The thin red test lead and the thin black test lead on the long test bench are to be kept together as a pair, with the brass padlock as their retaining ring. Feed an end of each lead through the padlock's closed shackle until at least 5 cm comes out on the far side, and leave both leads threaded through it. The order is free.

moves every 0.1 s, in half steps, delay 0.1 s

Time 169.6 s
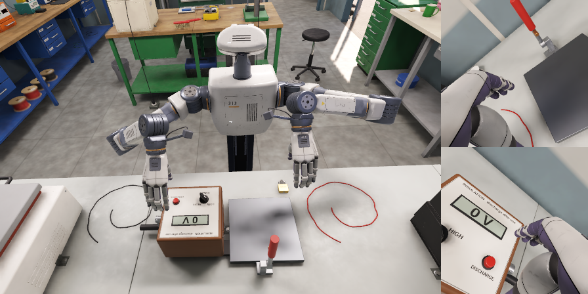C545 R449659364500600500503500400096t515488623i521606624m504606625r487607622l472604602e393659427 L554656381500600500497500600096t515512623i521394624m504394625r487393622l472396602e632629424

hold
Rm500498500
Ri498500500m500481499r500489501l500498501
Ri496500500m500456485r500458494l502476507
Ri495500500m502444462r502436467l506446496
Rm502458456r503448447l507438468
Ri498500500m502481468r502475456l504461454
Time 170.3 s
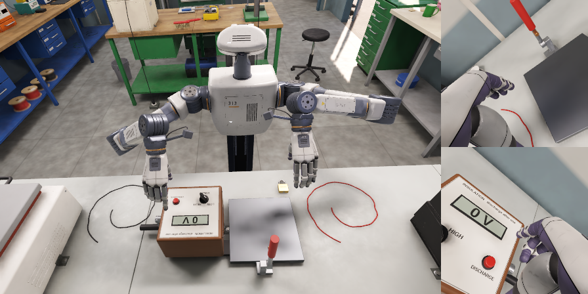C545 R449659364500600500503500400073t515488623i516605624m505548592r489543592l477551599e393659427 L554656381500600500497500600096t515512623i521394624m504394625r487393622l472396602e632629424

Rl502488462
Rm500499493
Rm500500495r500501495l501501494
Rl500500498
Li501500500r500511501l500502501
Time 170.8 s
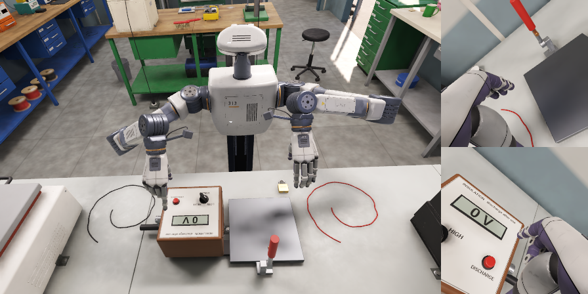C545 R449659364500600500503500400072t515488623i516605624m506544575r490540567l479539560e393659427 L554656381500600500497500600096t515512623i521394624m504394625r487393622l472396602e632629424

Li502500500m501500500r500542494l502524507
Lm502500500r502564467l506554496
Li502500500r503552448l507562468
Lr502524453l504539454
Ll502512462
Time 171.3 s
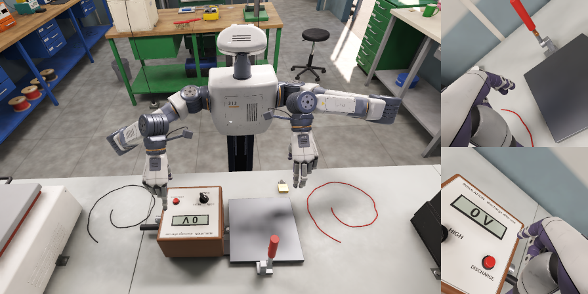C545 R449659364500600500503500400072t515488623i516605624m506544574r490540566l478539560e393659427 L554656381500600500497500600096t515512623i524395624m506394625r490460575l478462577e632629424

hold
Lr500500498
Lr500500498l500500498 B500505500
B500517500
B501533500
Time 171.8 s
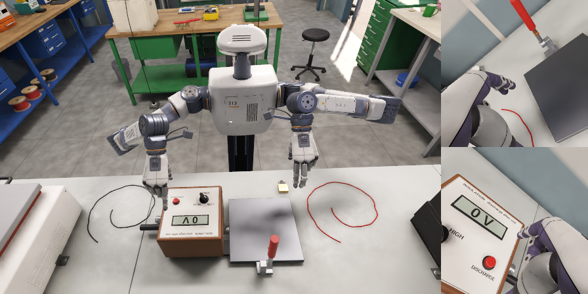C545 R451660364500600500503500400072t515488623i516605624m506544574r490540566l478539560e395659427 L555656381500600500497500600096t515512623i524395624m506394625r490460566l478461560e635629424

B501546500
B500553501
B500554501
B501547500
B501535500
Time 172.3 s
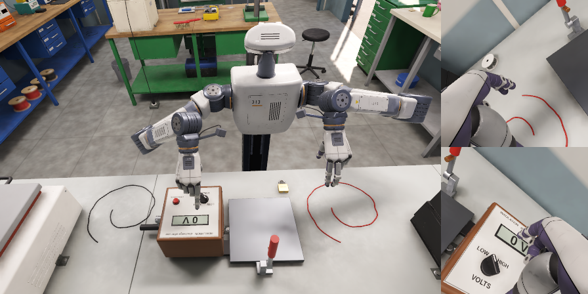C545 R479659365499600500503500400072t515488623i516605624m506544574r490540566l478539560e422659427 L584656381499600500497500600096t515512623i524395624m506394625r490460566l478461560e661629425

B500519500
hold
hold
hold
hold
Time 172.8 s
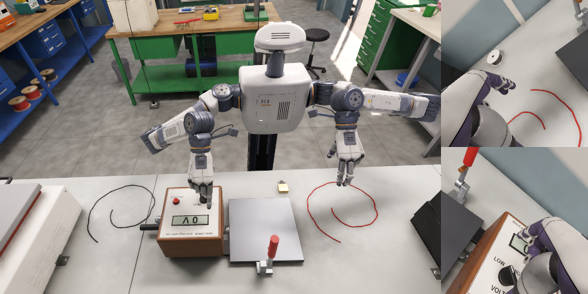C545 R482659364500600500503500400072t515488623i516605624m506544574r490540566l478539560e426659427 L587656381500600500497500600096t515512623i524395624m506394625r490460566l478461560e666629425

hold
hold
hold
hold
hold
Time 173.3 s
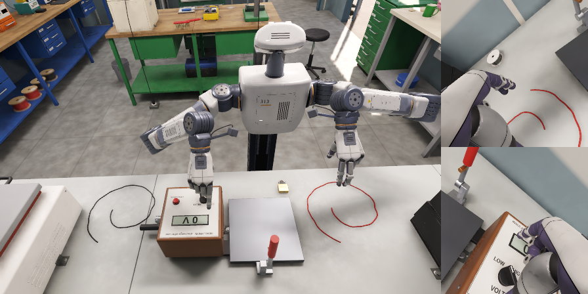C545 R483659364500600500503500400072t515488623i516605624m506544574r490540566l478539560e426659427 L587656381500600500497500600096t515512623i524395624m506394625r490460566l478461560e666629425

hold
R504492502500502500500t500505501i500495501 L490504506500514500500t500495501i500507501m500506500
R508486502500506500500t500512501i500489501e506482490 L478510510500530500500t500488501i500515501m500512500
R510482502500508500500t500513501i500487501e504476490 L474512513500538500500t500488501i500514501m500512500
R510482502500508500500t500512498i499487494e500474494 L474512513500538500500t500487500i500511500m500512500
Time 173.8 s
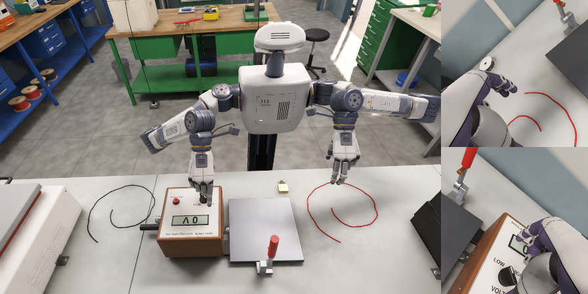C545 R484657365500600500500500400056t515498624i516595625m506544574r490540566l478539560e427656426 L584658383500600500514500599081t515502624i524408626m506404625r490460566l478461560e666631425

R510482504500508500500t500511493i500487487e506478490 L474512513500538500500t500494500i500504500m500510500
R510480504500508500500t500513485i500487483e506476490 L474512511500536502500t500494500i500504500m500505500
R514484504500508500500t500510485i501489488e508480488 L474512511500536502500t500498500i500499500m501500500
R518488504500508500500t501511489i501490495e508482488 L474512513500538500500t500490500i500504500m500503500r500500499l501500499
R520490504500510500500t501511495i501490499e508480488 L474512513500538500500t500498500i500502500m500502500r500500501l501500500
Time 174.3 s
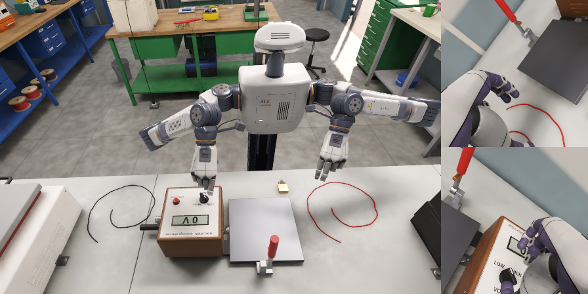C545 R488653366500600500492500400028t516516608i516574608m506544574r490540566l478539560e429651423 L577661386500600500545500589065t515493624i524413626m506412625r490460566l478461560e667635425

R520490504500510500500i501495500e508480488 L472514513500538502500t500490500i500505500m500506500r500500499l501500499
R520490504500510500500t501503499i501495500e510480486 L472516511500536502500t500502500i500499500m500501500r500500501l500500501
R520492504500510500500e512480488 L474518511500536500500i500499500l500500501
R522494506500510500500t500499500e512478488 L474524511500536500500m500498500l500500501
R526496507500512500500t500502500e514476486 L474530513500538500500
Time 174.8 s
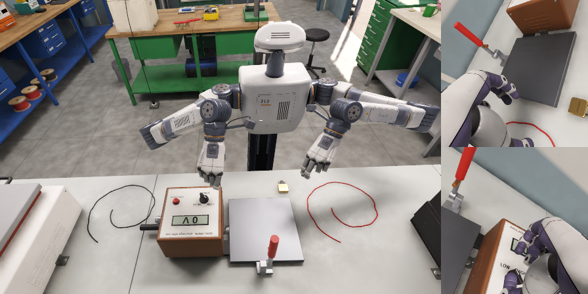C545 R493651367500600500483500401017t517523606i518567608m506543574r490540566l478539560e431645420 L570665390500600500572500569061t515491624i524415626m506415625r490460566l479461560e666639423

R528496507500512500500t500503500e516478484 L474536513500538500500l500500499
R528494507500512500500t500500499i500499499e518482482 L474538511500536500500t500501500
R528496507500512500500t500503499i500496498m500500499r500500498l501500499e520480482 L474542511500536502500
R528498507500510500500t500501499i500499499m501500500r500500499l501500500e520478484 L474542513500538502500
R526496507500510500500t500504499i500497499m500500499r500500498l500500499e518478486 L474540513500538500500
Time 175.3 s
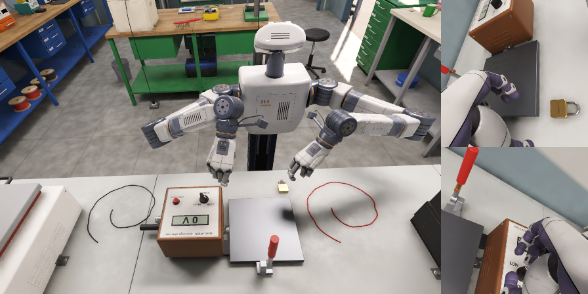C545 R500650369500600500473499404012t517527606i518564607m506543573r490540565l479539559e436640416 L563675393500600500591501542062t515492624i524415626m506414625r490460566l478461559e664647420

R526496507502512500500t500501501i499502501m500500501r500500501l500500501e522476484 L472540513500538500500
R528496507502512500500e520472486 L472540511500536500500
R528498507500512500500e518468490 L474540511500536500500
R528498507500512500500i500501500e520468490 L474540513500536500500
R526496507500510500500e518464494 L476538514500534500500
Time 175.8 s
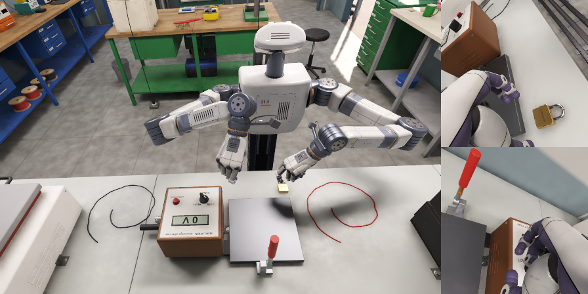C545 R507649370500600500463500407012t517528607i517566608m506543574r490540566l479539560e442632412 L556686396500600500600500510062t515492624i524415626m506414625r490460566l478461559e658654416

R516498504500506500500 L484524508500522500500
hold
R500500500
hold
hold
L498522500
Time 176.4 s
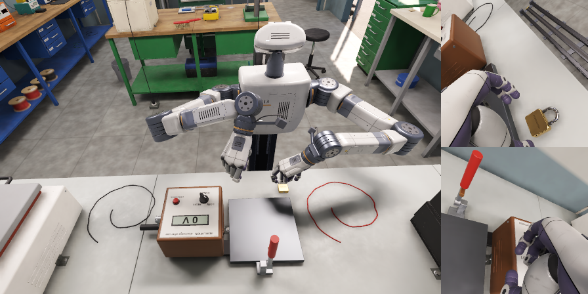C545 R509648371500600500460500408012t517528607i517567608m506543574r490540566l479539560e443629412 L554689397500600500600500500062t515492624i524415626m506414625r490460566l478461559e656656414

L496544500
L496554502
L496546500500498500500
L498540502
L498536502
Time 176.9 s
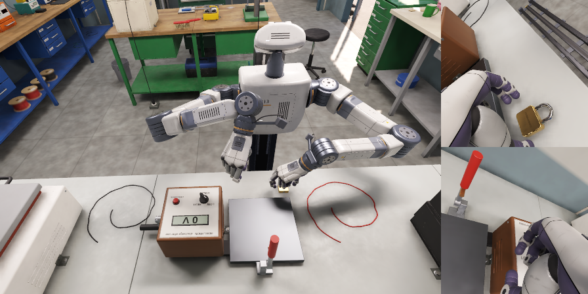C545 R509648371500600500460500408012t517528607i517567608m506543574r490540566l479539560e443629412 L553699397500600500600500501062t515492624i524415626m506414625r490460566l478461559e656662415

L500532500
L500528500
L500518500
hold
hold
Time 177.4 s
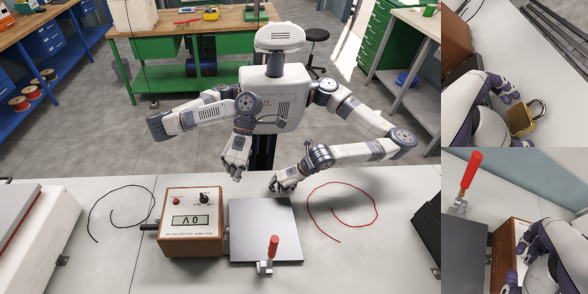C545 R509648371500600500461500408012t517528607i517567608m506543574r490540566l479539560e443629412 L553704398500600500600500501062t515492624i524415626m506415625r490460566l478461559e656664416

hold
Lt500495500i500504500m500505500
hold
hold
Lt500495500i500505500m500505500
Lt500494500m500505500
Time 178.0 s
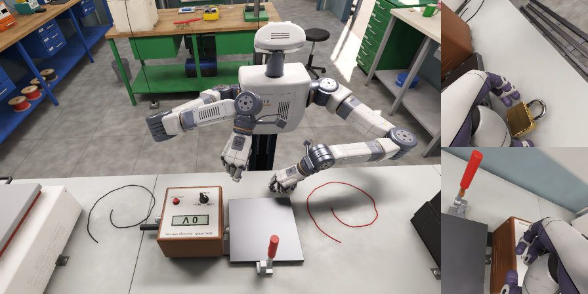C545 R509648371500600500460500408012t517528607i517567608m506543574r490540566l479539560e443629412 L553704398500600500600500501058t515491624i524416626m506420625r490460566l478461559e656664416

Lt500499500
Li500505500m500505500
Lm500504500
Lm500504500
Li500505500m500504500
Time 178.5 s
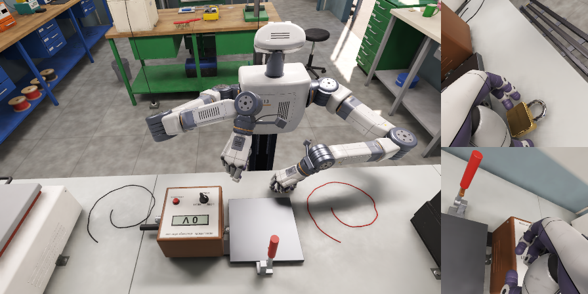C545 R509648371500600500460500408012t517528607i517567608m506543574r490540566l479539560e443629412 L553704398499600500600501501054t515491624i524418626m506427625r490460566l478461559e656664416

Lm500504500
Li499500500m500504500
Lm500504500
Lm500505500
hold
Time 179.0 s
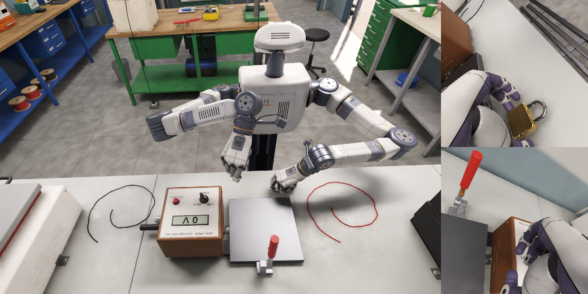C545 R509648371500600500461500408012t517528607i517567608m506543574r490540566l479539560e443629412 L553704398499600500600501501050t514491624i524418625m506433625r490460566l478461559e656664416

Lm500505500
Lm500505500
hold
Lm500505500
Lt501494500i500502500m500501500
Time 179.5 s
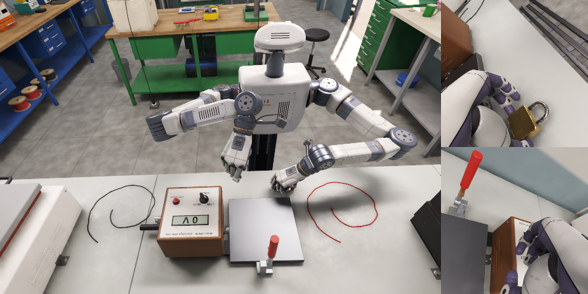C545 R509648371500600500460500408012t517528607i517567608m506543574r490540566l479539560e443629412 L553704398499600500600501501048t515491624i524418625m506438625r490460566l478461559e656664416

Lt501487499i500505499m500503498r500500498l501500498
Lt501479498i499509499m500506497r500500497
R514510500500504500500e508492496 L504498498t501478497i499509499m500507496l501499497
R538528505500510500500e526476489 L502480500500496500500t501478497i500507500m499511496r500500497
R558542507500516500500e542466481 L500454500500488502500i500506499m499514495r500500497l501500497
R566546509500518500500e552460479 L502430500500480502500t500484498i500504500m499517494r500500497l500500498
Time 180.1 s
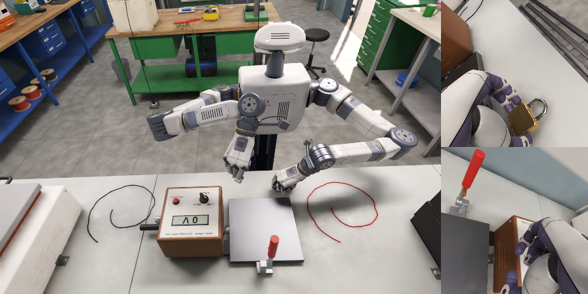C545 R514652371500600500456500410012t517528607i517567608m506543574r490540566l479539560e448625410 L553702397500600500600500503037t516483624i523428625m506434626r490460563l479460556e656662416

R564546511500518500500e556458481 L514422500502474500500t499485498m500518493r500500497l500500498
R564546511500516500500e562454483 L530426499502466500500t498483497i500502500m500518493r500499497l500500498
R564546509500516498500e566456485 L554442497504462502500
R564544509500516498500e572460487 L582460496506462506500m499516493r500499497l500499498
R564544509500518500500e578460490 L602472496506464506500
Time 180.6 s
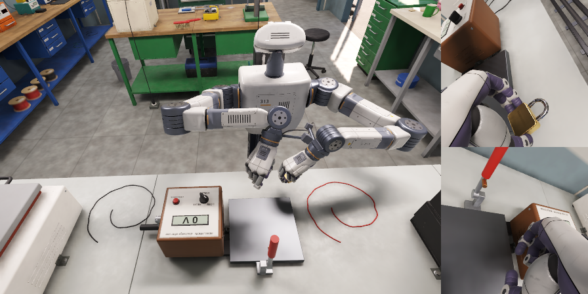C545 R530664374500600500443500418012t517528607i517567608m506543574r490540566l479539560e465614405 L561685397498600502595501530036t516484624i523431624m507436627r490460559l479460553e666653423

R564546509500516500500e584460494 L610480496506464506500
R564546509500516500500e588464496 L612482496508462506500m499517493r500499499l500499499
R562544509500516500500e586484492 L612484496508462506500
R562544509500518500500e582508486 L612484494508464506500
R562548509502518500500e580524484 L612484494508464506500t498483497r499499499
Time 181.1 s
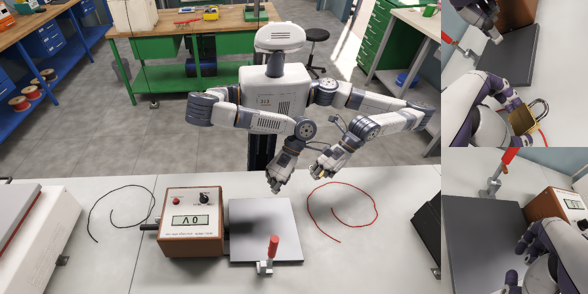C545 R547676376500600500431499428012t517528607i517567608m506543574r490540566l479539560e487609403 L590680396491599506580504560036t516484624i523431624m508436627r490458557l478459551e684650451

R562546509502516500500 L612484494508464504500
R564546509500516500500 L614482496508462504500
R564546509498516498500e568560481 L614482496508462506500
R564546509500516498500e564580479 L614482496508462506500
R562548509500518500500e562592483 L614482494508462506500
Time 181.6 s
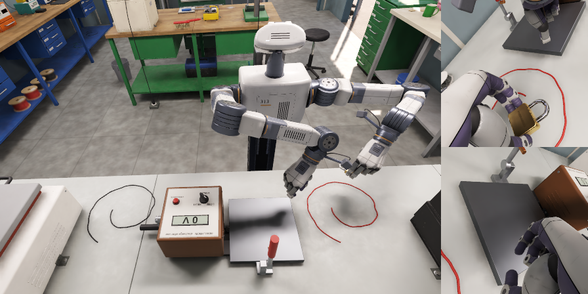C545 R563688378500600500421500439012t517528607i517567608m506543574r490540566l479539560e506622399 L619676395482598508555503583036t515484624i523431624m508436627r489458556l478458551e690646476

R562546507500518500500e568574495 L612482494508464506500
R550538507500514500500 L590486498506472504500
R526516505 L544494501502486500500t500483497r500499500
L510498500
hold
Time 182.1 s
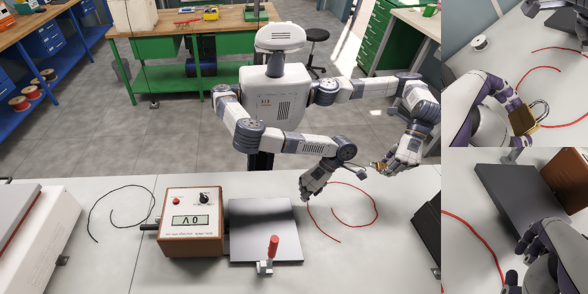C545 R575696380499600500415500448012t517528607i517567608m506543574r490540566l479539560e517632398 L639673394477597508535500594036t515485624i523431624m508436627r490457556l478458551e690645486

L496500498500500500500
hold
hold
R498524502e494532494
R494548502e492556490
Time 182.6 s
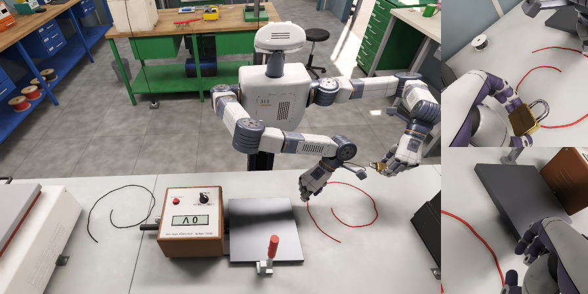C545 R575696380500600500415500448012t517528607i517567608m506543574r490540566l479539560e516634398 L639673394477597508535500594036t515485624i523431624m508436627r490457556l478458551e690645486

R494558502e494554492
R496546502e500540496 L500498500t500482497m498518492
R498538504e500536498
R500530502e498536498 Le500502500
R500516500
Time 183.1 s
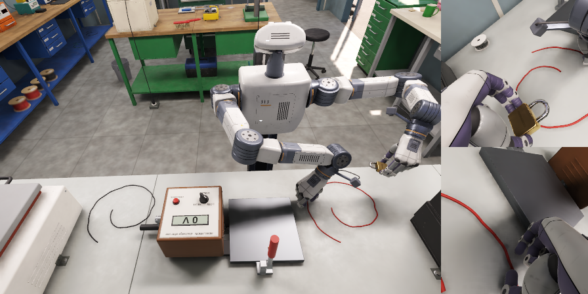C545 R574708381500600500415500448012t517528607i517567608m506543574r490540566l479539560e515646397 L639673394477597508535500594036t516485624i523432624m508436627r490457556l478458551e690646486

hold
R500506500
hold
Rt501499500i500501501
Rt501505500i500496501
hold
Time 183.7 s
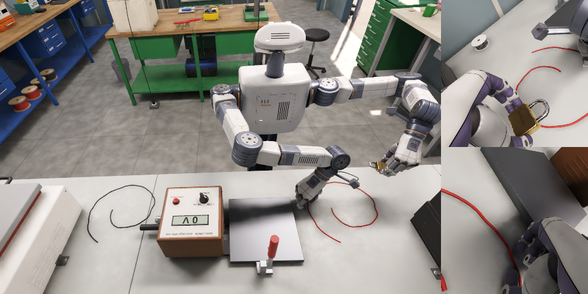C545 R574709381500600500415500448012t517528606i518566607m506543574r490540566l479539560e515646397 L639672394477597508535500594036t516485624i523432624m508436627r490457556l478458551e690645486

hold
Ri500496501
hold
Rt500497501i501496501
Rt500496500i501496501 Lt501482498
hold
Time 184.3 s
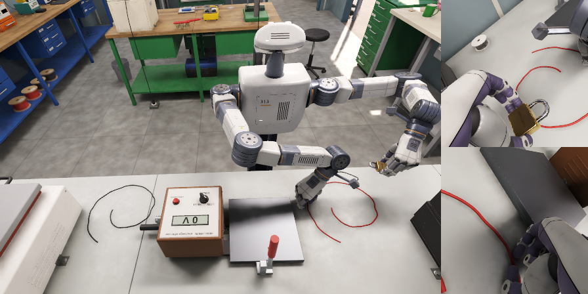C545 R573709380500600500415500448005t518532606i518560607m506543574r490540566l479539560e515646397 L639672394477597508535500594036t516485624i523432624m508436627r490457556l478458551e690645486

Ri500496501
Ri500496501
Ri500496501
Ri500496501
Ri500496501
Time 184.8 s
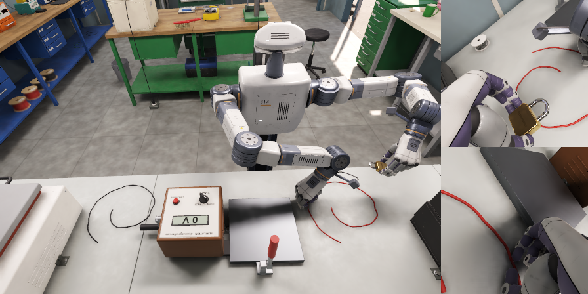C545 R574709380500600500415500448005t518529606i519555607m506543574r490540566l479539560e515646397 L639672394477597508535500594036t517485625i523432624m508436627r490457556l478458551e690645486

Ri500496501
hold
Ri501497500
Ri500501501 Lt498482497
Rt500509497i501494496m500500498r500500498l500500498
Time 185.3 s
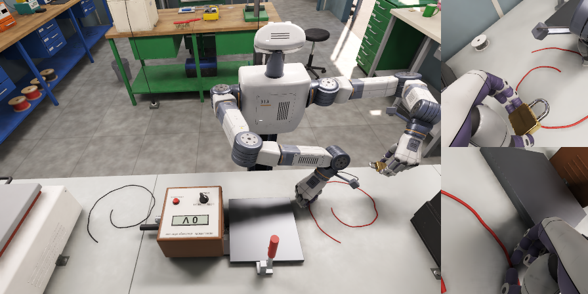C545 R574709380500600500415500448002t518529606i520550607m506543574r490540566l479539560e515646397 L639672394477597508535500594036t517485625i523432624m508436627r490457556l478458551e690645486

Rt502518492i503487490m500500497r500500497
Rt503523488i504482485m500500497l501500497
R500492500500498500500t503522488i504482486m500500497r500500497l501501497 L494502496
R498472500t503522487i504481485m500500497r500500497 L480508490500502500500
R498448498500494498500t503522486i505480483m500500497r500500497l501501498 L470514485
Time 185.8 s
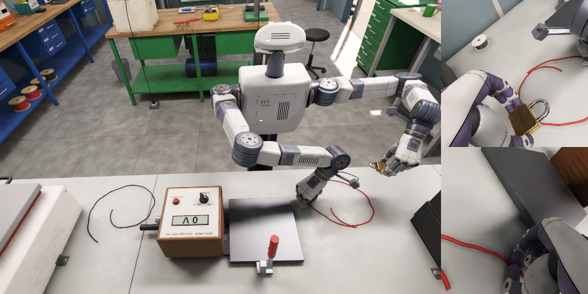C545 R574708381500600500415500447000t517535606i520548607m506543570r490540563l479540556e515645397 L638673394477597508535500594036t517485625i523432624m508436627r490457556l478458551e690645485

R498430498500486496500t504523484m500500497r500500497l500500498 L468516485500502500500
R494426494498478496500t504524484m500500497l500500498 L470514485500502500500
R490430492498472494500m500500497r500501497l500500498 L468514485500502500500
R486440486498468494500i505480481m500500497l500501498 L468514485500502500500
R482454482498464492500t504524483m500500497r500501498l500501498 L468514485500502500500
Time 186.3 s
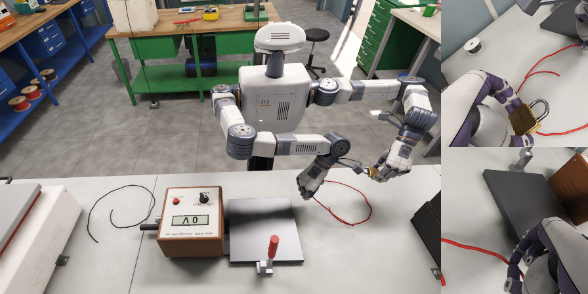C545 R573691379504600499425502434000t517536607i520548608m506544566r490540559l479540553e507633396 L630677390477597509537500593036t517485625i523432624m508436627r490457556l478458551e690647477

R480462478498462492500m500501498r500501498e440458501 L468514485500502500500
R478466478498462492500l500501499e436454505 L468514485500502500500
R478466478496462492500m500501499r500501499l500501499 L466514483500502500500
R478466478496464492500r499501499 L466514483500502500500
R478466478498464492500r499502499 L464514481500502500500e497502464
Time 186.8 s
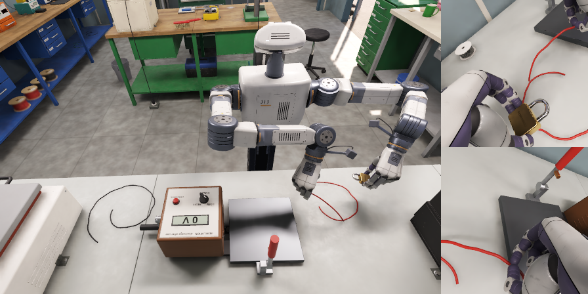C545 R568682374511599499452505413000t517536607i520548608m506545563r490542556l478542551e490625397 L622681386477597509539500592036t517485625i523432624m508436627r490457556l478458551e689649469

R478466478498462492500 L460514481
R478466478498462492500 L456512479
R478468478496462492500e434510509 L452514479
R480468476496464492500e438522507 L452512477
R480468476498462492500e440522509 L452512477
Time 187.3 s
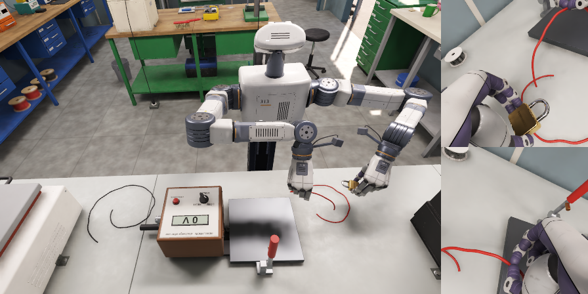C545 R563673368517599502483505401000t517536607i520548608m506545563r490543556l478542551e473626399 L611684381478597510539500592036t517485625i523432624m508436627r490457556l478458551e687651457

R480466478498462492500e442512513 L452512475
R478466478498462492500 L450514477
R478468478498464492500 L450514477
R480468478498464492500 L450512477
R480466478498462492500 L450512475
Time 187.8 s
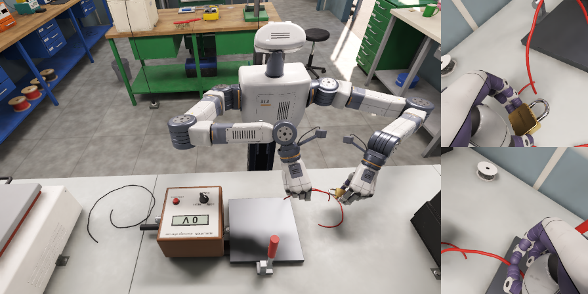C545 R558664362522597507517503402000t517536607i520548608m506545563r490543556l478542551e460629402 L598688375478597510539500592036t517485625i523432624m508436627r490457556l478458551e681653444

R480466476498462492500 L452512477
R482474482498470492500 L462510481
R492486490498484496500 L480504492
hold
hold
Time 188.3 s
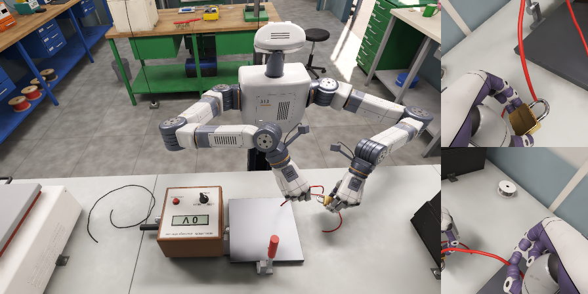C545 R554658358525596511540500408000t517536607i520548608m506545563r490543556l478542551e456632404 L589690370478597510539500592036t517485625i523432624m508436627r490457556l478458551e677655436

Lt498482497m497518491
hold
hold
hold
R500500502
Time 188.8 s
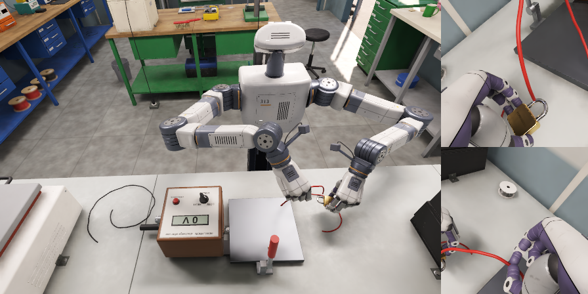C545 R554658358525596511540500408000t517536607i520548608m506545563r490543556l478542551e456632404 L589690370478597509539500592036t517485625i523431624m504437626r490457556l478458551e677655437

Lt497481497
L502490504
L502476508
L502468510
L500468508
